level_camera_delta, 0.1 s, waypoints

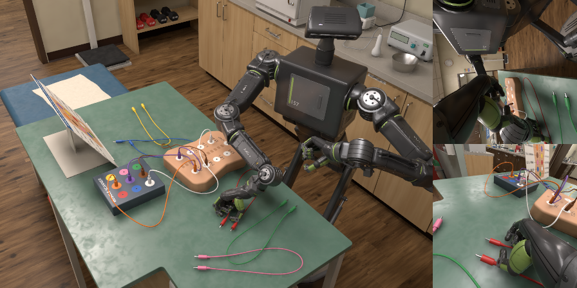R 46 1092 960, -21 89 -40, -88 0 47, 10, tips 18 29 107, 18 65 108, 6 43 75, -10 40 66, -22 39 60. L 290 901 1035, -74 68 4, -5 1 -100, 12, tips 18 -28 106, 18 -66 107, 7 -44 74, -10 -41 66, -21 -39 60. Base. Camera 1989, 1 62 78, 100 -1 0

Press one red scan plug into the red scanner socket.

R500503500501500501499t500500499m500500500r500500500l500500501 L500500500500500501501t500500500i500500500m500500500r500500499l500500500 B500500500
